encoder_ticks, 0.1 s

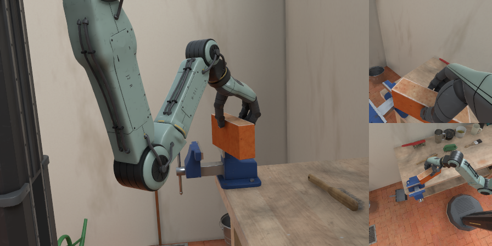R joints -51 9 127 -6 -94 40, 400 419 236, -10 35 -93, 96 27 0, 42, tips 19 25 149, 27 86 150, 4 86 150, -17 86 146. Torso joints 789. Camera 179 -875 524, 6 97 -21, 100 -8 -6
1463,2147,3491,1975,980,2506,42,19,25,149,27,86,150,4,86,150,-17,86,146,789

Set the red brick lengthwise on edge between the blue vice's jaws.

1370,2190,3441,1876,972,2611,27,23,61,138,26,67,145,5,75,147,-16,81,145,790
